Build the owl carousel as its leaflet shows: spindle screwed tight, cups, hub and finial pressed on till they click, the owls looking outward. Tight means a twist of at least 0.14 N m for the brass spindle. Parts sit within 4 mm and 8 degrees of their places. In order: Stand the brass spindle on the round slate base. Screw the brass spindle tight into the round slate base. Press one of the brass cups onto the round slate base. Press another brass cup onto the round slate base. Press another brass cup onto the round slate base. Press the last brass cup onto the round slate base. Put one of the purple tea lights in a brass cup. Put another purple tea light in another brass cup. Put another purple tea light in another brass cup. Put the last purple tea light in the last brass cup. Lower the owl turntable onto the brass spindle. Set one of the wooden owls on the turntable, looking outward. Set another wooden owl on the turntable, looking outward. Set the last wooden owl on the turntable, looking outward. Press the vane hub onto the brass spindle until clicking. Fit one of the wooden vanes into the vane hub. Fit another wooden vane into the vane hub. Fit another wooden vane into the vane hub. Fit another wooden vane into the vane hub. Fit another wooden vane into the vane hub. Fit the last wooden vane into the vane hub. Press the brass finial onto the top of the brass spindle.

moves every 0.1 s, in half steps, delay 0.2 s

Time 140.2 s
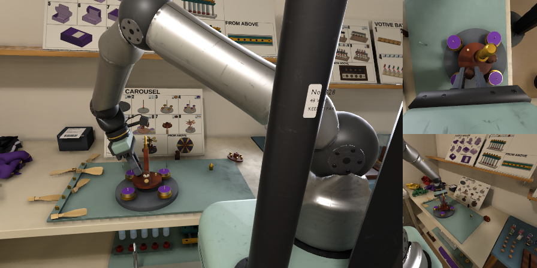C520 R456601432536593506516500401021e479491372

R500502500
hold
hold
R500502500500500500515
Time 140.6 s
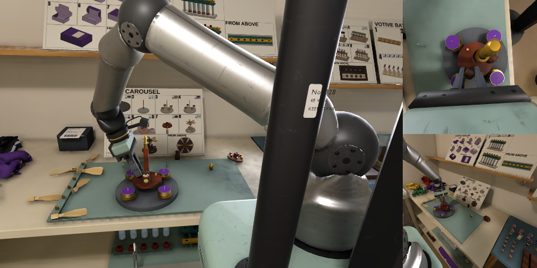C520 R456602432537593505512500401021e479492373

R500502500500500500513
hold
hold
hold
hold
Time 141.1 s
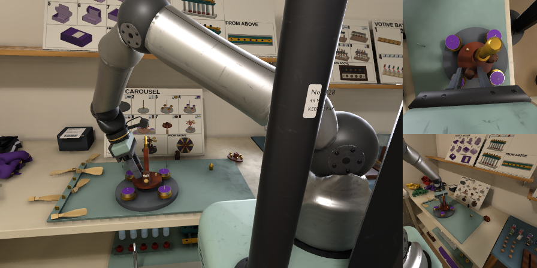C520 R457602432537593505512500401034e479492373

R490478498
R480456500
R486442517
R500444541500500500508
R521462569500498500500
